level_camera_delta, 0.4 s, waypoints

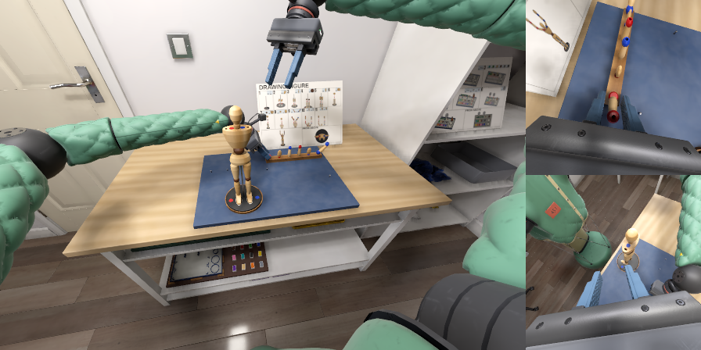R 38 107 465, -34 82 -46, -81 0 59, 41. L 16 431 642, 60 79 10, 16 0 -99, 28. Camera 486, 0 65 76, 100 0 0

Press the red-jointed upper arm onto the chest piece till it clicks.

R500500500 L499500500500500499472
